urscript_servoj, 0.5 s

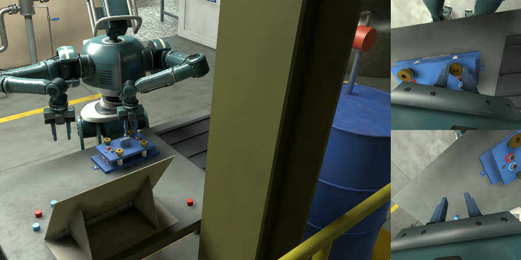R joints 97 73 -88 125 -84 96 59, 358 -298 168, 1 -1 -100, 12 99 -1, 40. L joints 105 11 -109 127 -88 69 -73, 262 7 83, 0 1 -100, 9 100 1, 29. Torso joints 408. Base. Camera 1831 -435 1041, -78 38 -50, 40 91 6
servoj([1.6982, 1.2758, -1.5440, 2.1821, -1.4635, 1.6739, 1.0342]) # right
rq_move(162) # right
servoj([1.8246, 0.1968, -1.9090, 2.2088, -1.5350, 1.2018, -1.2680]) # left
rq_move(189) # left
set_torso([0.408])
set_base([0.000, 0.000, 0.0000])

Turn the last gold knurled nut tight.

servoj([1.6995, 1.2756, -1.5432, 2.1817, -1.4621, 1.6753, 1.0342]) # right
rq_move(160) # right
servoj([1.8278, 0.1988, -1.9102, 2.2056, -1.5245, 1.1966, -1.6208]) # left
rq_move(211) # left
